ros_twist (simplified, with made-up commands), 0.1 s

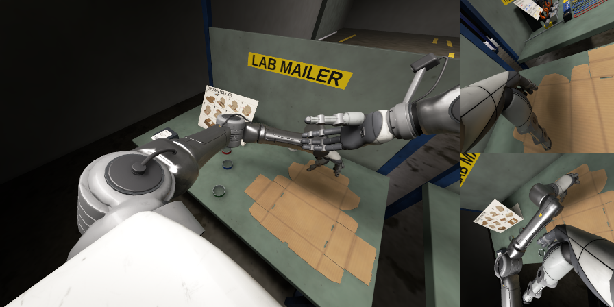R 483 128 1328, -40 88 -24, 54 2 -84, 104, tips 9 -10 133, 25 112 135, 6 113 135, -11 113 131. L 742 42 981, -1 0 -100, -59 81 0, 104, tips 9 10 133, 25 -112 135, 6 -113 135, -11 -113 131. Base. Camera 116 56 1566, 50 48 -72, 69 -73 0

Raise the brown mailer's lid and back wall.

right_twist: {linear: {x: 0.265, y: -0.022, z: 0.178}, angular: {x: 1.22, y: 1.83, z: -1.40}}
right_gripper: {position: 0.104}
right_thumb: {thumb_x: 0.000, thumb_y: 0.000, thumb_z: 0.000}
right_index: {index_x: 0.000, index_y: 0.000, index_z: 0.000}
right_middle: {middle_x: 0.000, middle_y: 0.000, middle_z: 0.000}
right_ring: {ring_x: 0.000, ring_y: 0.000, ring_z: 0.000}
left_twist: {linear: {x: 0.000, y: 0.000, z: 0.000}, angular: {x: 0.00, y: 0.00, z: 0.00}}
left_gripper: {position: 0.104}
left_thumb: {thumb_x: 0.000, thumb_y: 0.000, thumb_z: 0.000}
left_index: {index_x: 0.000, index_y: 0.000, index_z: 0.000}
left_middle: {middle_x: 0.000, middle_y: 0.000, middle_z: 0.000}
left_ring: {ring_x: 0.000, ring_y: 0.000, ring_z: 0.000}
cmd_vel: {linear: {x: 0.000, y: 0.000}, angular: {z: 0.00}}
